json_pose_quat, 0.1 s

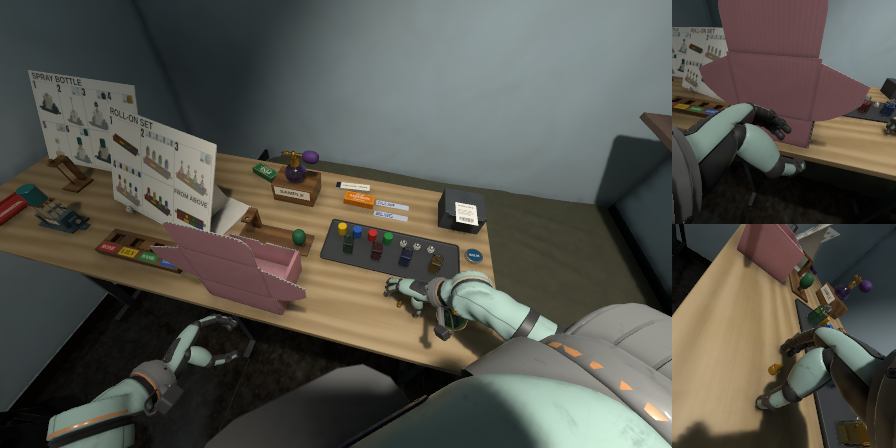R 263 -304 15, 2 7 -100, 93 37 5, 70, tips 12 -2 105, 20 81 106, 5 81 105. L 295 75 136, -5 -72 -70, -100 7 0, 39, tips 12 -14 104, 20 -65 105, 5 -66 105. Base. Head -24 48. Camera 87 -33 652, 57 -27 -77, -41 -91 2
{"right": {"position": [0.263, -0.304, 0.015], "rotation": [0.010, -0.558, -0.829, -0.034], "gripper": 0.070, "thumb": [0.012, -0.002, 0.105], "index": [0.020, 0.081, 0.106], "middle": [0.005, 0.081, 0.105]}, "left": {"position": [0.295, 0.075, 0.136], "rotation": [0.287, 0.627, -0.675, 0.265], "gripper": 0.039, "thumb": [0.012, -0.014, 0.104], "index": [0.020, -0.065, 0.105], "middle": [0.005, -0.066, 0.105]}, "base": [0.000, 0.000, 0.000], "head": [-0.421, 0.837]}

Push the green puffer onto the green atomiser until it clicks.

{"right": {"position": [0.263, -0.303, 0.025], "thumb": [0.012, -0.002, 0.104]}, "left": {"rotation": [0.287, 0.627, -0.674, 0.265], "thumb": [0.012, -0.013, 0.104], "middle": [0.006, -0.065, 0.105]}, "head": [-0.418, 0.836]}
